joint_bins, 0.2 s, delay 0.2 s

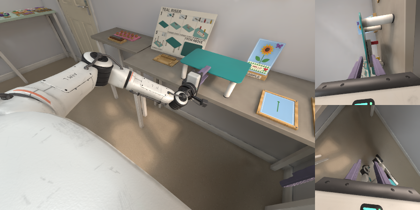R joints 96 46 -78 127 -76 101 132, 333 -161 144, 0 0 -100, -76 -65 0, 50. L joints 76 35 -109 87 -29 -58 -148, 725 182 106, 100 -5 0, 0 0 -100, 35. Torso joints 375. Base. Camera 134 47 460, 55 41 -73, 59 -81 0

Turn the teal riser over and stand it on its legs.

128 128 128 128 128 128 128 100 127 140 119 159 123 107 124 69 128 128 128 128
